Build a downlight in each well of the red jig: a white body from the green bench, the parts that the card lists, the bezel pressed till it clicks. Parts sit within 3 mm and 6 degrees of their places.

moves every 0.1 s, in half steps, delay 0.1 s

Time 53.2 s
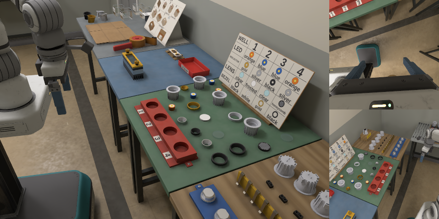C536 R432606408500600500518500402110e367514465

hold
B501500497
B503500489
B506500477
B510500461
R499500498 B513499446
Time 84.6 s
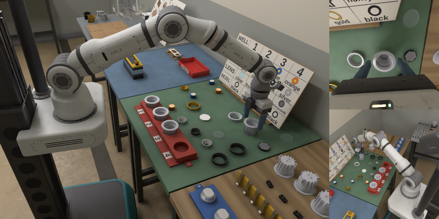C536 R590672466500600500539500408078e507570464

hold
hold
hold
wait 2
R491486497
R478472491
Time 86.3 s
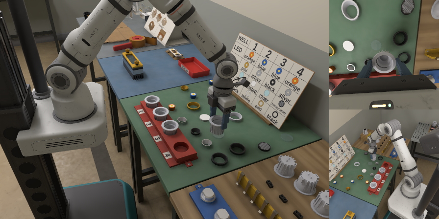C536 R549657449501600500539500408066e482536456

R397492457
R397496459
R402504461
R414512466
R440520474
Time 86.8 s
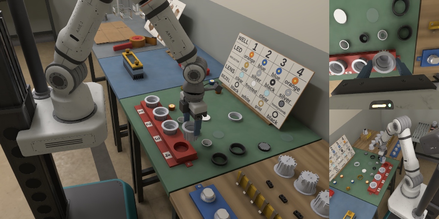C536 R523657439500600500539500408066e467526452

R466522486
R485516494
hold
hold
hold
hold
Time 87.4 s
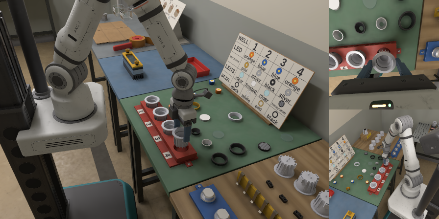C536 R516660436500600500539500408066e465525449

hold
R500500500
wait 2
R500512500
R500528500
R500542500
R500544500
R500536500
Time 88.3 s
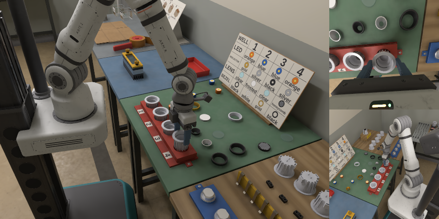C536 R517665436500600500539500408066e468527448

R500524500
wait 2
R500502500
hold
R500502500500500500510
R500500500500500500508
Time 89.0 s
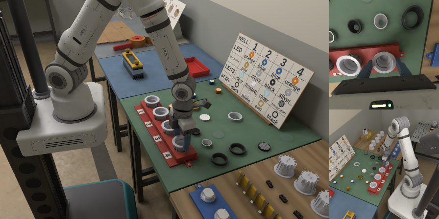C536 R517670436500600500539500408066e472530447

hold
hold
R498496501
R499484503
R498472507
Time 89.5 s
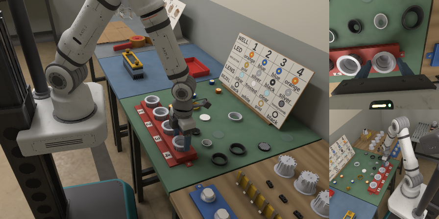C536 R516670436500600500539500408074e472530447

R497464528
R495462554500500500466
R494466582
R491474598
R488484608
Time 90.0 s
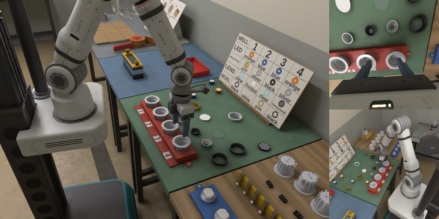C536 R515661448500600500539500408069e466525454

R489490611
R489496611
R489500611
R491506611502498499500
R491510611
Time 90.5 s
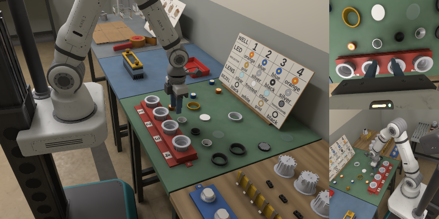C536 R512660476500600499539499408040e462523468

R490520609
R489528605
R491540594
R495548578
R496548550
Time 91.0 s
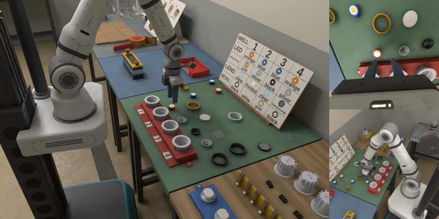C536 R510667502500600499540499408040e465527482

R498538524
R500520506
hold
hold
hold
hold
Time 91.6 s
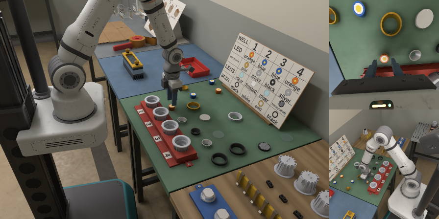C536 R509673507500600500540500408040e470531488

R502514499
R502524499
R502530499
R501522502500500500484
R500514500
R500506500
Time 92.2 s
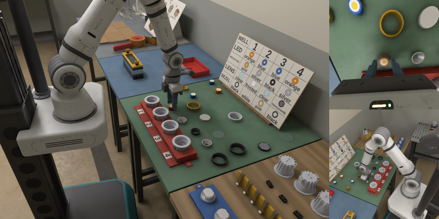C536 R510678506500600500539500408040e474535490

hold
hold
hold
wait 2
R500484500
R498464501
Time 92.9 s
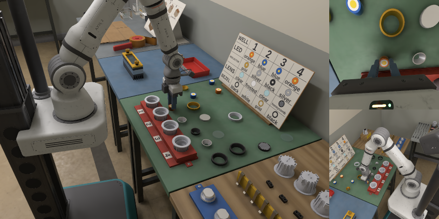C536 R510679506500600500539500408028e475535490

R489436499
R474420498
R452422495
R430438494
R415466493
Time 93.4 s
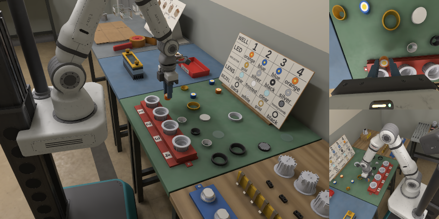C536 R503662506501600500539500408028e462525485

R413494493
R435520496
R466534499
R487536500
R496530499
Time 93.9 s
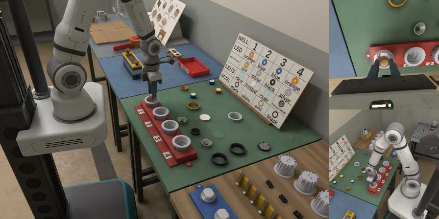C536 R488664505500600500540500408028e452521484

R499516498
hold
hold
hold
hold
R500500500500500500510
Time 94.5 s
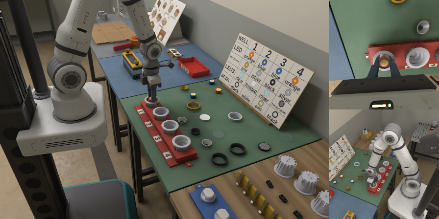C536 R487667505500600500539500408028e456523486

R500500500500500500507
hold
hold
hold
hold
hold
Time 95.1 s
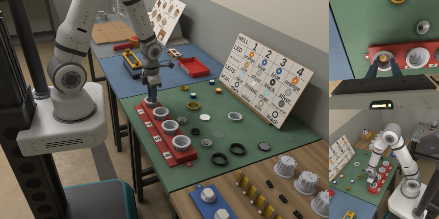C536 R487667505500600500539500408035e456523486

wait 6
R498496501500500500465
R498494501
hold
R500500500
R500508500
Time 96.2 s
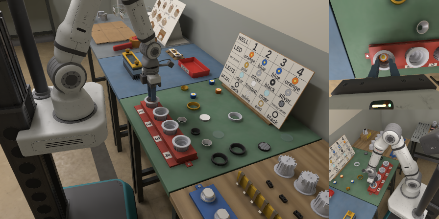C536 R487666505500600500539500408022e455522485

R500516500
R500520500
R500518500
R500514500
R499510498
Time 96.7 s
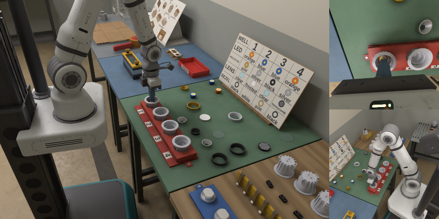C536 R487670505500600500539500408000e459525488

R499508498
R497506497
R497506497
R497508497
R499508498
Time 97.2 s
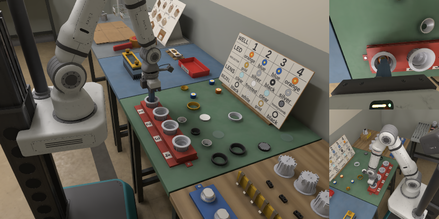C536 R487672504500600500539500408000e460525488

R499506498
hold
hold
hold
R501484502
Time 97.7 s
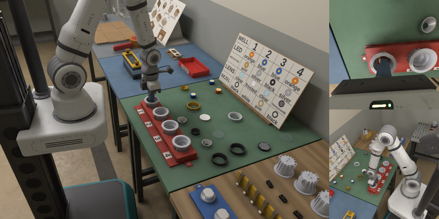C536 R487673504500600500539500408000e461526489

R501466504
R501458504
R501464504
R503478501
R503492501500500500536
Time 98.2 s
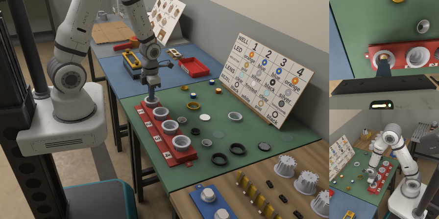C536 R487666505500600500539500408000e455522485

R500500500
hold
hold
hold
hold
